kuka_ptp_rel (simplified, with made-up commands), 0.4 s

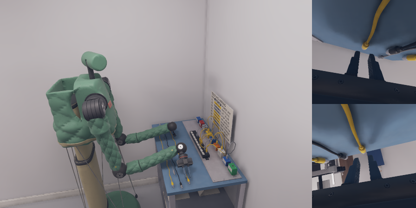R joints 6 0 -1 103 -57 -100 -104, 658 -400 41, 2 -82 -57, 100 1 2, 20. L joints 6 -7 -9 101 -64 -105 -97, 656 269 40, 3 82 -57, -100 0 -5, 21. Torso joints 906. Base. Camera 362 -1459 1135, 9 90 -42, 99 -13 -7

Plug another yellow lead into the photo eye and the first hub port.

R: PTP_REL {A1 -0.30, A2 0.36, A3 0.61, A4 -1.91, A5 0.61, A6 1.10, A7 1.11}
L: PTP_REL {A1 -0.02, A2 0.45, A3 0.72, A4 -2.03, A5 0.63, A6 0.53, A7 0.14}
